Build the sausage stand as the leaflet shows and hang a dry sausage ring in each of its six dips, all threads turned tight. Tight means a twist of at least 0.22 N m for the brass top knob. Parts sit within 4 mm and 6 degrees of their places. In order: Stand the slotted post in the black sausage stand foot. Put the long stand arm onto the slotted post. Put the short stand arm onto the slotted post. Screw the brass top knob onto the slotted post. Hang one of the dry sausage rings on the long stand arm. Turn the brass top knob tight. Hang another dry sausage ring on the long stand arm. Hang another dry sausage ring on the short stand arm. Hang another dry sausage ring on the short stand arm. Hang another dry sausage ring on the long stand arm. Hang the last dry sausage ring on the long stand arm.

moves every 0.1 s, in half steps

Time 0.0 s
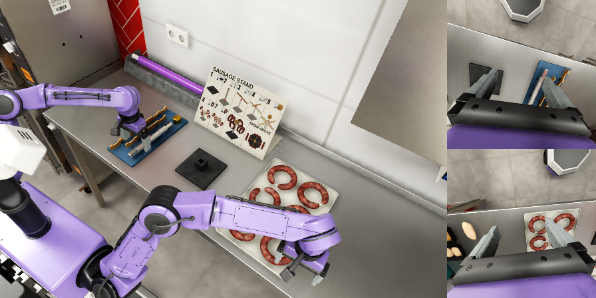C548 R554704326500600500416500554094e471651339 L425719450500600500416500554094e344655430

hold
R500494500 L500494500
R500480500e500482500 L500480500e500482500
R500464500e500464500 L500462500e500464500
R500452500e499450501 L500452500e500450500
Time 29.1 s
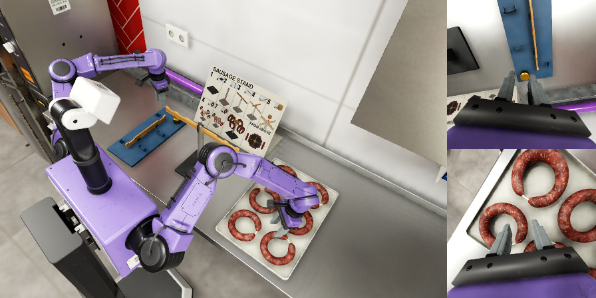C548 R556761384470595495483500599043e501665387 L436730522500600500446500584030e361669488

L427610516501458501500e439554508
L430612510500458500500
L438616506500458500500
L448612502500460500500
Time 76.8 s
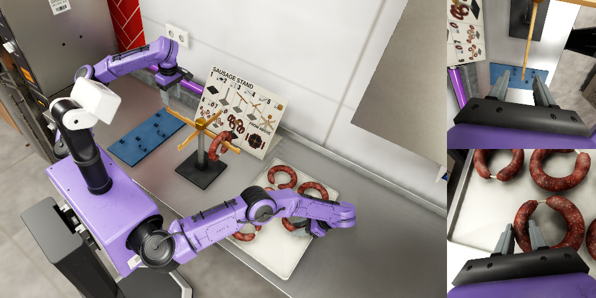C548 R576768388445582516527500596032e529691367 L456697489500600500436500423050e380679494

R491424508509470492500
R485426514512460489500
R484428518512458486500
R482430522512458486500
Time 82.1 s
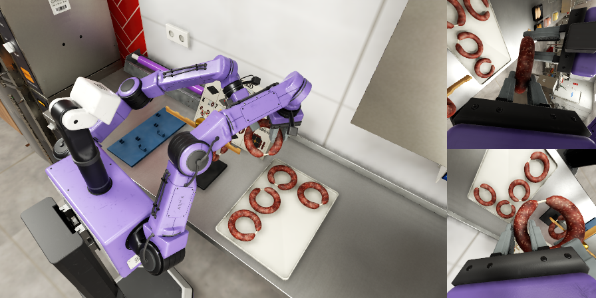C548 R550683425497600508402499479032e483644375 L531676428548560436514423438028e427675470

hold
hold
R499500499500500500513
hold
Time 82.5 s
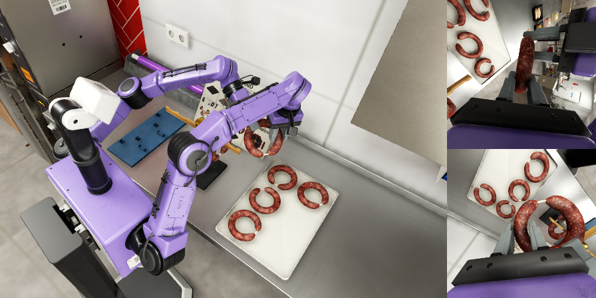C548 R550683426497600509402499479043e483644375 L531676428548560436514423438028e427675470

hold
hold
hold
R500496500
R500490500
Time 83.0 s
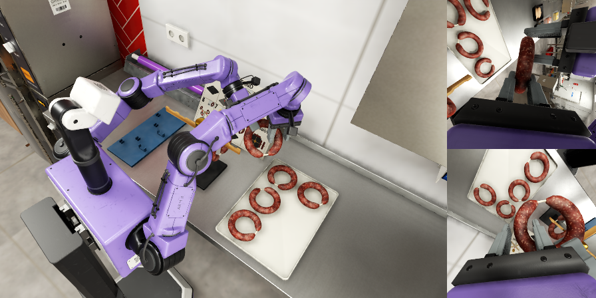C548 R550682425497600508402499479045e483644375 L531676428548561436514423437028e427675470

R500482497
R500468497
R500450494
R514458492497494497500 L484488515503498503500
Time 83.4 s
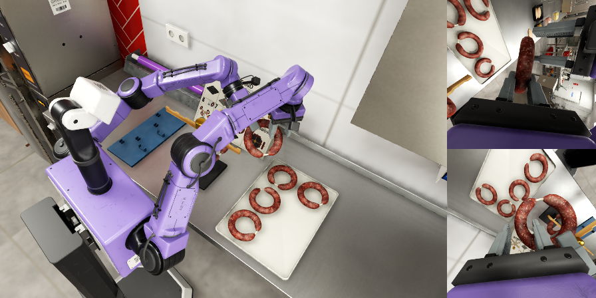C548 R550676425498600508402499479045e485644373 L531676428548561436514423437028e427675470

R542490486490486493500 L459472544508492506500
R564536484483478488500 L432458568514488509500
R573574484478474485500 L416456583518484511500
R571598488478472485497e511532541 L408460586519484512500e427466536
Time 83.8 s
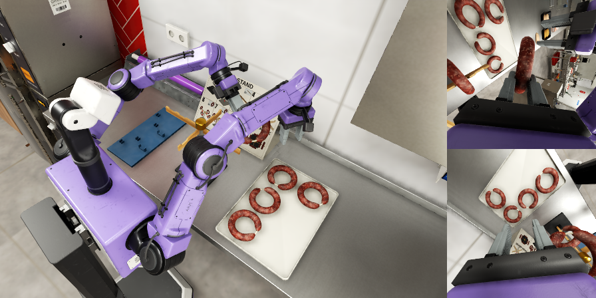C548 R561683422504600499406503466045e492648375 L519670439549568446523430433028e418669474

R567608490479472484500 L404464584519484512500
R566612488479472484500 L402468583519486512500
R563614488478472482500 L401472581519486512500
R563616488478472482500 L401476581519484512500
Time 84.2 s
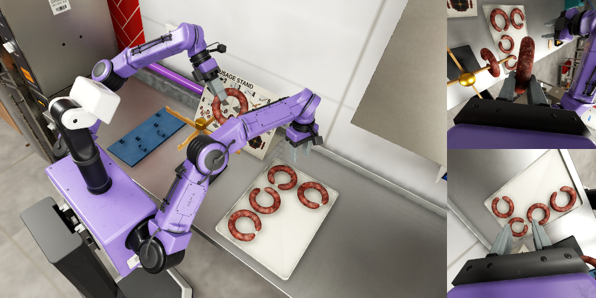C548 R573703420514598487414505450042e494654383 L502664454548577459534440428028e404664480

R561616489478472482500 L400480580519484512500
R560616491479472484500 L398486581519484512500
R558616492479472484500 L395492581519484512500e424494516
R557616491481472482500e516550529 L395496581518484513500e423500514
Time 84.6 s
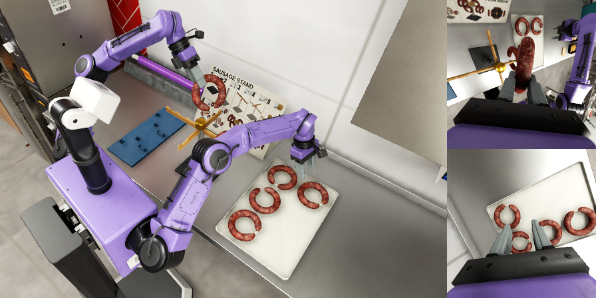C548 R583723419525594478424505436042e496663389 L484662468546585473546452426028e390661483

R555616492479472481500 L394502580518484513500e425504513
R554616493479472481500 L393510578521484513500e420506511
R551618493478472482500 L393518575521484513500
R545620496479472484500 L393528573521484513500
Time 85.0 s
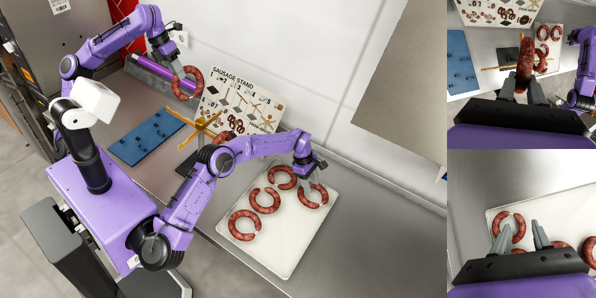C548 R593744418539588471436503423042e500673394 L465664482541590488557464426028e375662485

R538622497479472484500e518568519 L394538568518484513500
R528600498484476485500 L397552563518484513500
R516560499 L402564559518484513500
L409578549519484512500
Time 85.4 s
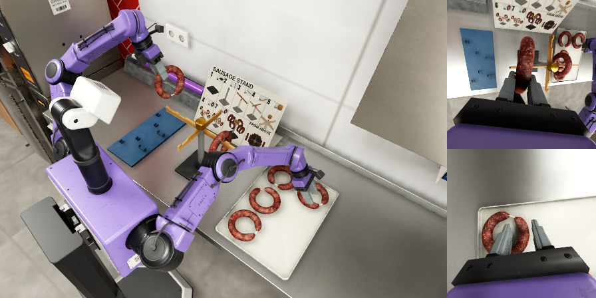C548 R598760417548582469446500416042e502684396 L447674493535594502566477429028e360668487

L418592538521484513500
R499498499 L433604522521484513500
L453612505518484513500
L479614487518484513500e473548506
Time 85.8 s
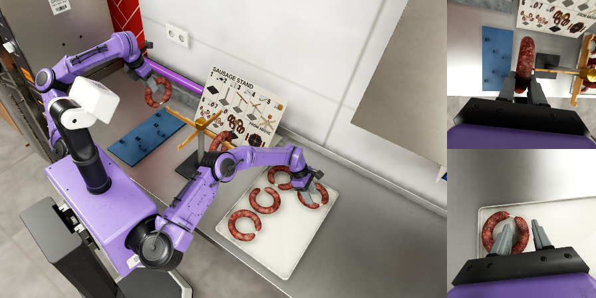C548 R597760417549582469446500416042e502684397 L436693497527595517575491434028e348678487

L507606469518484513500
L521580464515488510500
L518542475
hold
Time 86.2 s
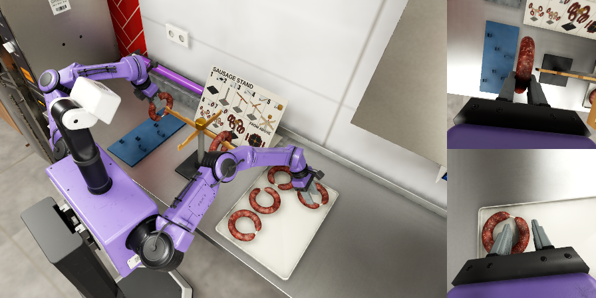C548 R598760417549582469446500416042e502684397 L439706492519595526579501439028e349681489

hold
L497498500
L499498499501500499500
L501498499
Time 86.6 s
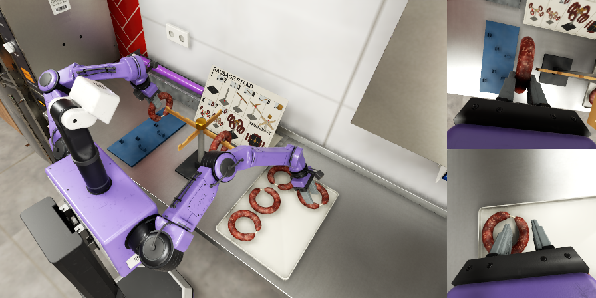C548 R597760417549582469446501416042e502684397 L438706492520594526579500439028e349681489

hold
hold
hold
hold
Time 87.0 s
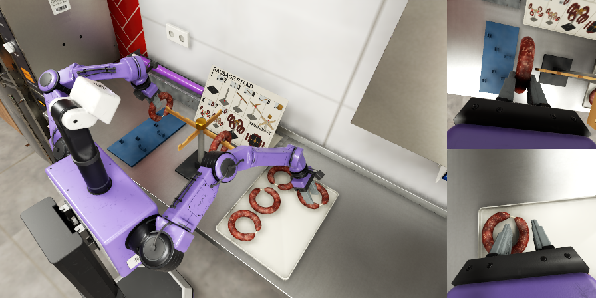C548 R598760417549582469446501416042e502684397 L438706492520594527579500439028e349681489

hold
R500498500
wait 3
R500524500 L518500481
R499548499 L540502463501500499500
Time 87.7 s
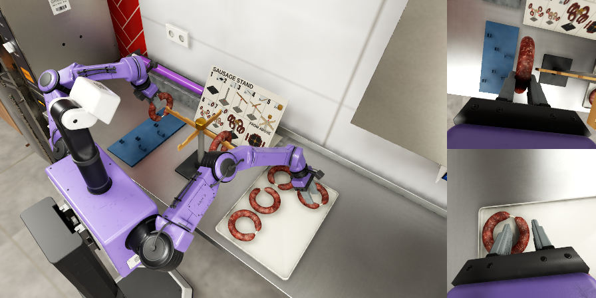C548 R598760418549582469446501416042e502684397 L439706492520594526579500439028e349681489

R499562499 L556504448
R503556497 L563504447
R501542499 L561504448
R500526500 L560504450
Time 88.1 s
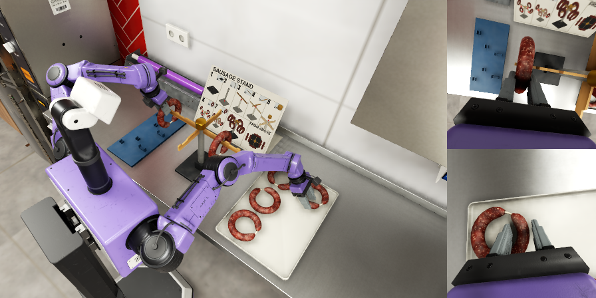C548 R598770417549582469446500416042e504690397 L450707483520594527579501439028e359674489

R497514500 L557504450
R497506500500500500460 L554504452e565472497
R499504499500500500460 L547506465e554484499
R499502499499500501468 L535510479
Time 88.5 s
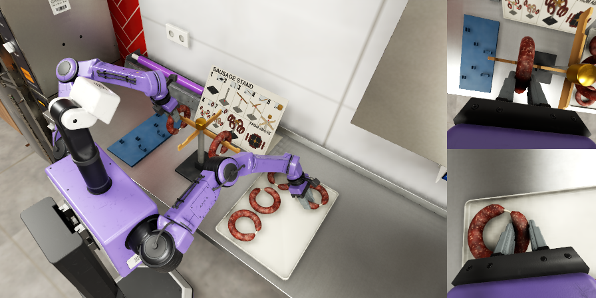C548 R597772417549582469446501416032e504691397 L459708475520594527579501439028e371668489

L519514494
R500502500 L508514500
L503510503
L501506501500500500513
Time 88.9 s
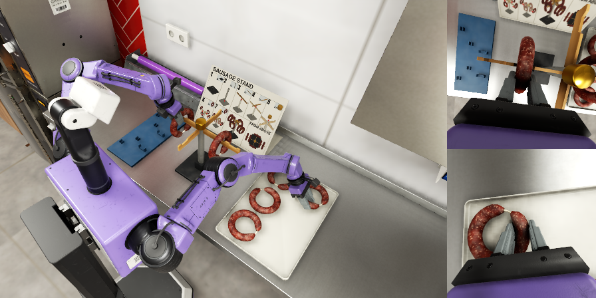C548 R597772417549582469446500416032e504692397 L462710474520594527579500439028e373669489

L500504500
hold
hold
hold
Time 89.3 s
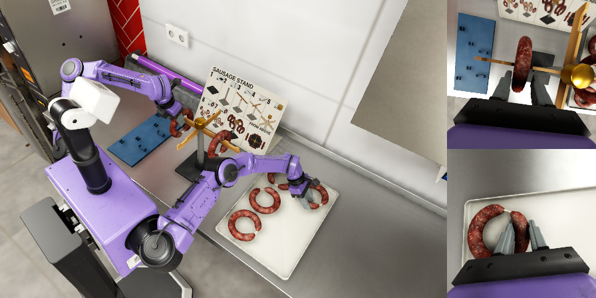C548 R597772417549582469446500416032e504692397 L462711474520594527579500439041e373669489

hold
hold
hold
L503500500
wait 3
R501478499 L495470491
R497450500500496503500 L492440483499500499509
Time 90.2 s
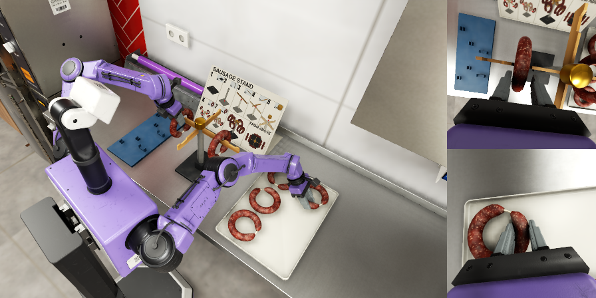C548 R598771417548582469446499416032e504691397 L462709474520594527579500439041e373669489

R490416507505486509500 L502412473489496494500
R476396512511474515500 L518408470475494488500
R461388520513466520500e474386467 L545412472465492483500e524484491
R455390525515462522500e475390458 L567422478461494482500e543492496
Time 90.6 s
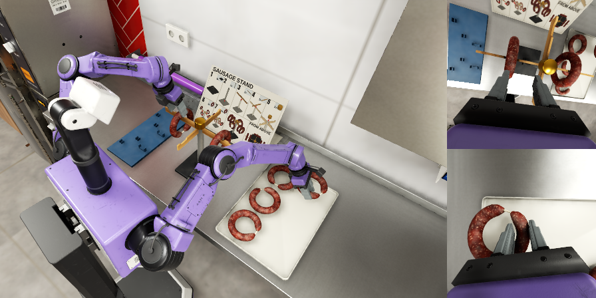C548 R593753420545587481461500408032e501675394 L466693468527595514581486443050e374663486

R451394529513462523500e478400450 L585434483461494482500e557496496
R448396529515462525500e484408441 L594440486461494482500e561498495
R444396528515460525500 L600446484461492482500e565500494
R441396528516460523500 L600448484461492482500e570504493
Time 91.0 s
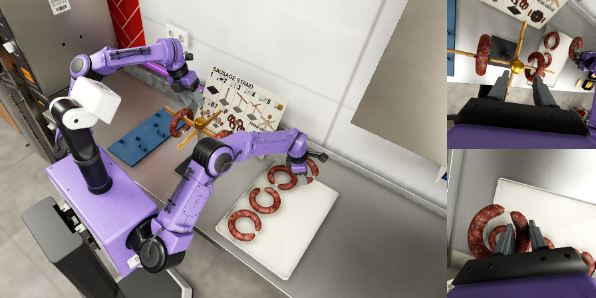C548 R584735425534594498484504401032e497659385 L483682466536593492580465452050e384662485

R438394528515462522500 L600452484461492482500
R437396529515462525500 L602456487461492479500
R437396529515462525500 L607460485461492479500
R437398529515460525500 L609464485461492479500
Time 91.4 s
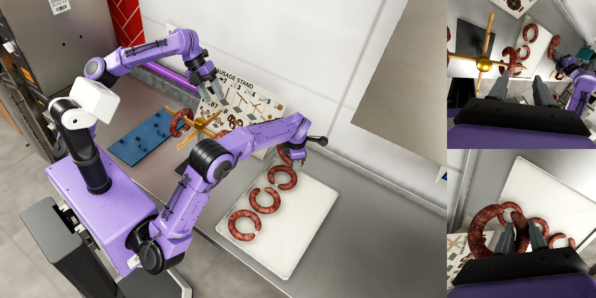C548 R572717430519597513506512401032e496649373 L501674463547584473577446467050e397663483

R437396526513462523500 L610466483461492479500
R435394525515462525500 L608470481461492479500
R436394522515462525500 L608476478461490479500
R438396519515460525500e518498472 L610482477461490482500
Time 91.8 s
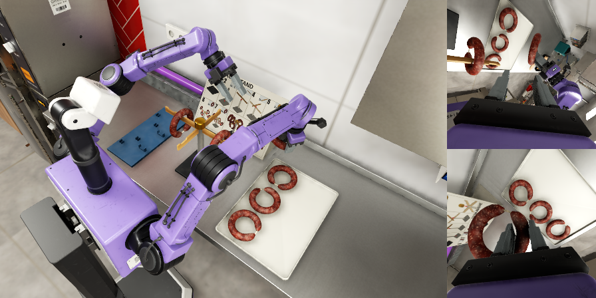C548 R561699434501597523527522406032e498645365 L520668460558569457571431485050e411666478

R453406505513460523500e525506477 L607496468461492482500
R469420493513464523500 L599506465464492482500
R485450487509476516500 L567512473475494485500
hold
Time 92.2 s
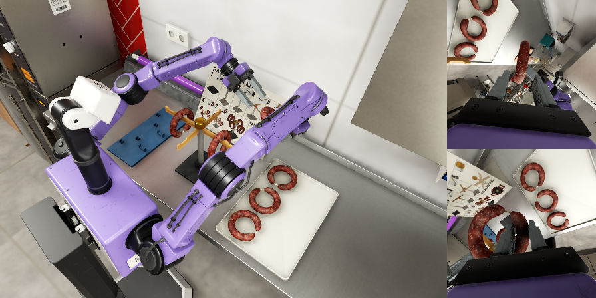C548 R556686433485595528542532415032e503646361 L536669454565554447565424502050e423672473

hold
R496496501501500501500
hold
hold
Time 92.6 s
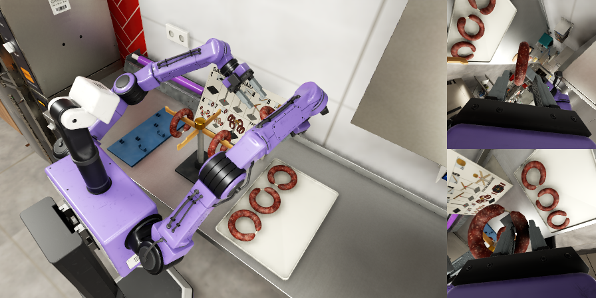C548 R555686434484594529542533415032e504647360 L535669455566553447564423503050e423673473

hold
hold
R501500499 L501500499
hold
